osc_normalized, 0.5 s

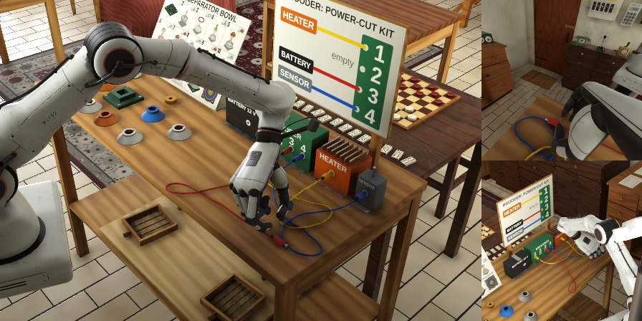R 650 -123 37, 18 -35 -92, -89 -46 0, 11, tips 24 44 154, 25 90 157, 9 62 105, -14 57 94, -30 56 85. Base. Camera 235 -1037 951, 27 76 -59, 94 -34 0

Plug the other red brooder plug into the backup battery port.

[-0.006, -0.114, -0.070, -0.001, 0.002, -0.029, 0.85, 0.000, 0.000, 0.000, 0.000, 0.000, 0.000, 0.000, 0.000, 0.000, 0.000, 0.000, 0.000, 0.000, 0.000, 0.000, 0.000, 0.000, 0.000]
